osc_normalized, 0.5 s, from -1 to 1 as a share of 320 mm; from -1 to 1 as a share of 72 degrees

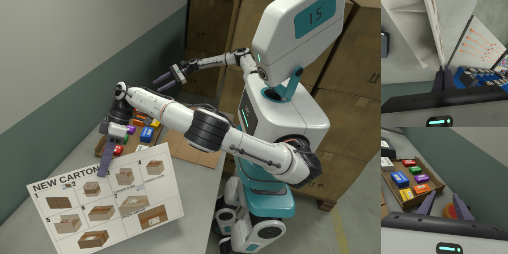R 509 -594 189, 83 30 -46, 46 -84 29, 55. L 614 186 316, 27 48 -83, -29 87 41, 3. Base. Camera 410 677 911, -8 -78 -62, -99 2 10

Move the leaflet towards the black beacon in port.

[0.022, -0.213, -0.118, 0.158, 0.056, -0.329, 0.14, 0.352, 0.150, -0.038, 0.028, -0.048, -0.350, 0.95, 0.000, 0.000, 0.000]
